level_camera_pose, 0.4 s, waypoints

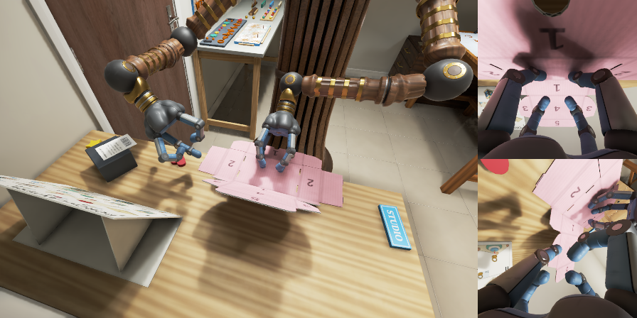R -124 466 465, 65 68 -33, 65 -73 -22, 15, tips 0 0 179, 35 0 132, 0 34 132, -34 0 132. L 112 550 497, -25 63 -74, 81 55 19, 60, tips 0 43 181, 45 2 182, 0 -37 178, -37 0 178. Base. Camera 1396, 0 73 69, 100 0 0
R469617366565568467565427478015t500500500i500500500m500500500r500500500 L528638374475563426581555519060t500500500i500500500m500500500r500500500 B500500500

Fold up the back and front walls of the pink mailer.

R475616382551577461562436455014t500501500m499500500 L530638371482581444585542532055t500494497i497499499
